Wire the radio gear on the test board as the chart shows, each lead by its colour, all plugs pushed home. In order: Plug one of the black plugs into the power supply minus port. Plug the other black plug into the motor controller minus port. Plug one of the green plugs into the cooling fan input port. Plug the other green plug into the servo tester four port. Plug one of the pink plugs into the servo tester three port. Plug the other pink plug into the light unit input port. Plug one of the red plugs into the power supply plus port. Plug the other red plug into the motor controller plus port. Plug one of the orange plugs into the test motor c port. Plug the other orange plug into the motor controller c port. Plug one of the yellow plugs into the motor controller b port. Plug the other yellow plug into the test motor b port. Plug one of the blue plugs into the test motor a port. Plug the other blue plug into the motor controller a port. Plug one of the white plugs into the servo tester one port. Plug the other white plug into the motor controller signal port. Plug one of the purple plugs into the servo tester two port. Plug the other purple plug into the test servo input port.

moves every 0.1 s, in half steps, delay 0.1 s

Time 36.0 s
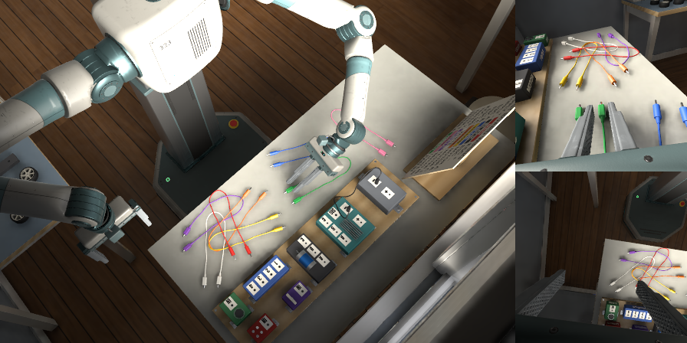C567 R394812335500600500573500568128e312734355 L499893399431557456446500584026e554831511

L496506501
hold
hold
hold
hold
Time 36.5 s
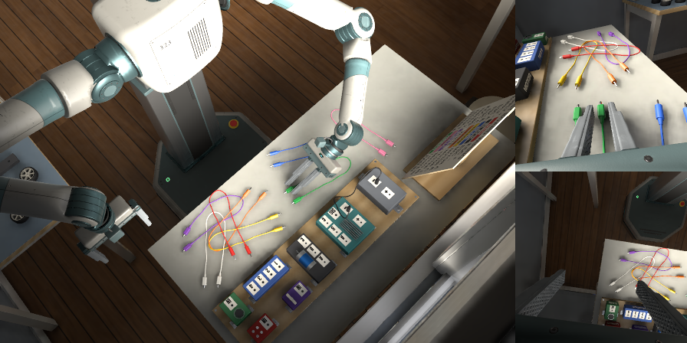C567 R394812335500600500573500568128e312734355 L498894398431557455445500584026e553832510

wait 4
L501498502500500500474
hold
hold
hold
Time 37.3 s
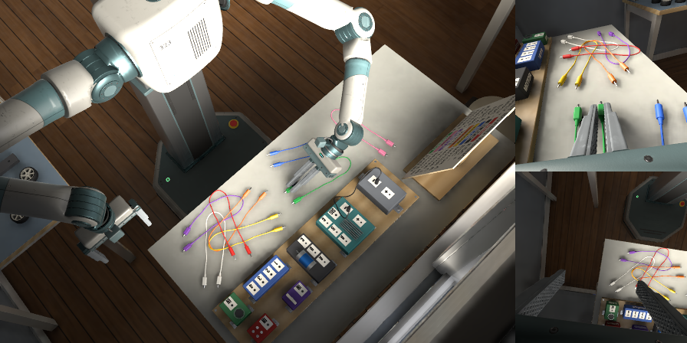C567 R394812335500600500573500568128e312734355 L499894398431557455445500584012e553832510

L501486502
L499464503
L499432503503508495500
L499402503508526485500
